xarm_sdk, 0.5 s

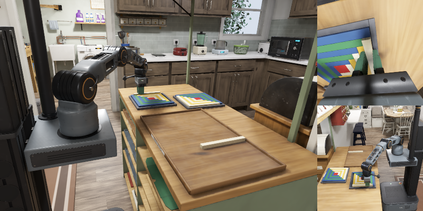R 454 509 41, -1 0 -100, 2 100 0, 17. Base. Camera 103 -757 435, 33 88 -35, 94 -35 2
arm.set_servo_cartesian([453.9, 509.3, 41.5, -179.7, -0.4, 178.9])
arm.set_gripper_position(151)
base.move(0.0, 0.0, 0.0)

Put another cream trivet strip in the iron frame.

arm.set_servo_cartesian([453.6, 509.2, 36.9, -179.6, -0.5, 178.8])
arm.set_gripper_position(286)
